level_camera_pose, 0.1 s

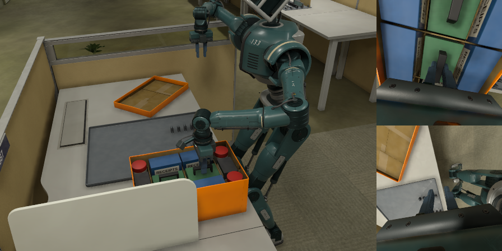R 41 630 1682, -1 100 0, 97 1 22, 26. L 21 810 986, -1 100 -1, -22 1 97, 16. Base. Camera 949, -2 53 85, 100 4 0
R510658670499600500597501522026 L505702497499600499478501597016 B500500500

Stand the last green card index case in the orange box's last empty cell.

L505702497499600499478501597029
